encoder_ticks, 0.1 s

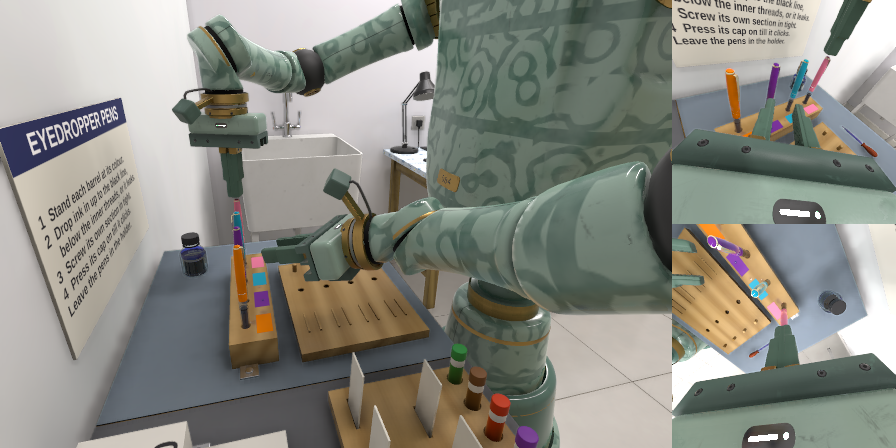R joints 66 26 -69 92 108 -122 36, 470 -116 182, 0 0 -100, 92 -39 0, 0. L joints 57 38 -110 113 -28 -55 -61, 415 21 130, 72 -62 -29, -65 -76 1, 26. Torso joints 450. Base. Camera 451 496 367, -23 -89 -39, -97 25 0
2800,2340,1261,3100,3280,657,2456,0,2696,2477,802,3339,1726,1426,1357,26,450,0,0,2048

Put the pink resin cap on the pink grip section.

2784,2336,1272,3097,3267,653,2453,0,2696,2477,802,3339,1725,1426,1357,26,450,0,0,2048
